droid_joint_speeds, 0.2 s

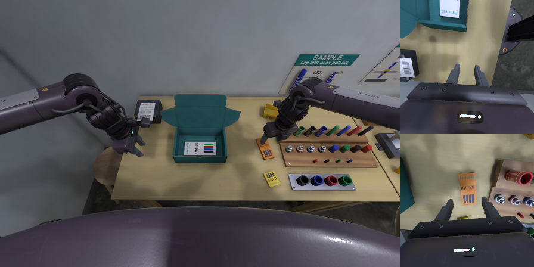R joints 83 54 -109 89 -65 -4 114, 481 -312 892, 0 0 -100, 19 -98 0, 68. L joints 82 64 -97 117 -72 -4 52, 400 224 972, 0 -16 -99, -100 -1 0, 34. Torso joints 829. Base. Head 0 58. Camera 125 0 1526, 53 0 -85, 0 -100 0

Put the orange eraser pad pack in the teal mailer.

[-0.13, -0.14, -0.16, -0.22, 0.26, -0.01, -0.02, 0.39, 0.00, 0.00, 0.00, 0.00, 0.00, 0.00, 0.00, 0.69, 0.002, 0.000, 0.000, 0.00, 0.00, 0.00]
